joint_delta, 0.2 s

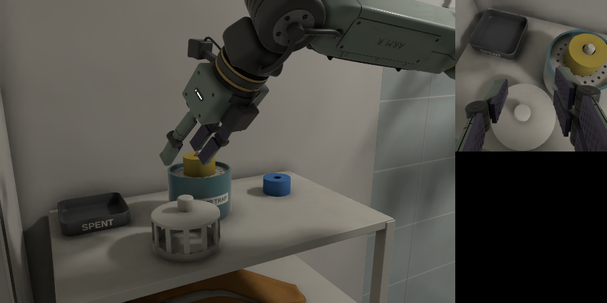R joints 52 106 -59 137 -96 82 70, 631 168 145, 63 27 -73, 38 -92 -1, 49. Torso joints 570. Camera 113 299 278, 91 -34 -25, -35 -94 -1

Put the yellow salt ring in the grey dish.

R515497480453470494473521
